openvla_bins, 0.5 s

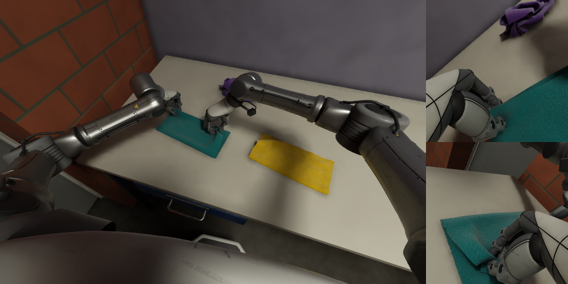R 16 -49 747, 0 58 82, -99 11 -8, 4, tips 17 43 133, 25 64 136, 6 63 135, -12 63 131. L -172 -134 810, -1 59 81, -40 74 -55, 0, tips 18 -46 133, 25 -62 136, 6 -60 135, -11 -60 131. Base. Head 12 55. Camera 1437, 0 -57 -82

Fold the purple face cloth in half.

133 129 130 128 128 128 50 127 125 127 127 131 128 128 130 128 128 131 128 130 125 131 128 128 128 41 127 130 128 128 126 128 128 126 128 128 125 128 128 128 128 128 128
